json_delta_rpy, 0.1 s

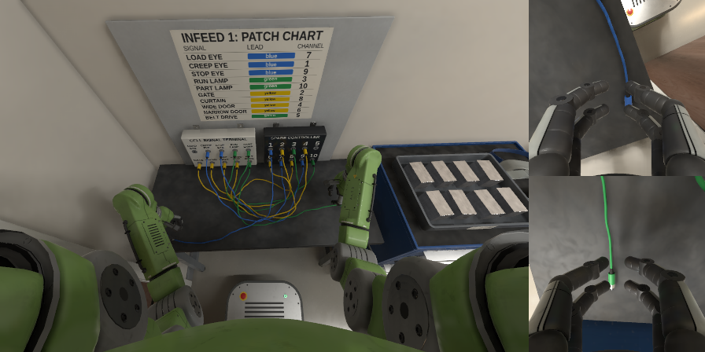R 474 -297 66, -1 3 -100, 99 14 0, 19, tips 19 -17 147, 18 18 147, -18 18 147, -18 -18 147. L 335 348 61, -1 -2 -100, -91 42 0, 19, tips 18 17 147, 18 -18 147, -18 -18 147, -18 18 147. Base. Head 0 57. Camera 102 0 809, 54 0 -84, 0 -100 0

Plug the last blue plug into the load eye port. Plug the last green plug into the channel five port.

{"right": {"position": {"x": -1.5, "y": -5.5, "z": -4.8}, "rotation": {"roll": 0.0, "pitch": 0.1, "yaw": -1.2}}, "left": {"position": {"x": -5.0, "y": 1.5, "z": -3.7}, "rotation": {"roll": 0.0, "pitch": 0.2, "yaw": 1.2}}}
